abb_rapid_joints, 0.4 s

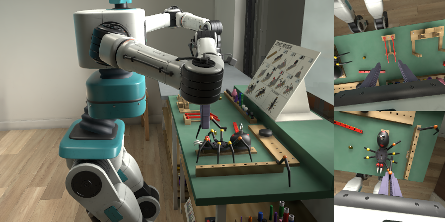R joints 74 47 -74 132 -96 101 81, 324 -167 127, 0 -1 -100, 3 -100 1, 6. L joints 100 47 -102 115 -85 84 -113, 409 192 136, 0 0 -100, -2 100 0, 64. Torso joints 327. Base. Camera 161 -1146 497, 4 95 -31, 100 -5 -2
T_ROB_R: MoveAbsJ [73.9,47.3,-74.0,132.3,-95.7,100.6,81.4], vmax, fine, tool0;
T_ROB_R: g_MoveTo 6.3;
T_ROB_L: MoveAbsJ [100.5,47.4,-101.8,114.7,-85.3,83.5,-112.6], vmax, fine, tool0;
T_ROB_L: g_MoveTo 63.7;
Set_torso [327.0];
Set_base [0.0,0.0,0.0];

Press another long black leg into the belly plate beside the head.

T_ROB_R: MoveAbsJ [75.8,27.7,-81.5,125.4,-99.0,99.0,132.6], vmax, fine, tool0;
T_ROB_R: g_MoveTo 0.0;
T_ROB_L: MoveAbsJ [100.5,47.3,-101.8,114.7,-85.3,83.5,-112.6], vmax, fine, tool0;
Set_base [-0.1,-0.1,0.0];
